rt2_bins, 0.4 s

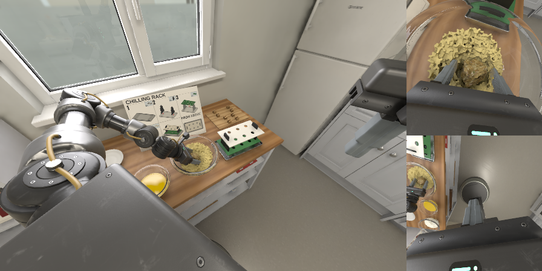R 376 -83 470, 0 0 -100, 0 -100 0, 0. L 438 325 51, 58 -27 -77, -41 -91 0, 75. Base. Head 34 46. Camera 116 46 644, 58 39 -72, 57 -82 0

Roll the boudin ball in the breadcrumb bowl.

0 128 128 128 128 128 128 254 127 128 119 128 129 128 99 128 128 128 128 128
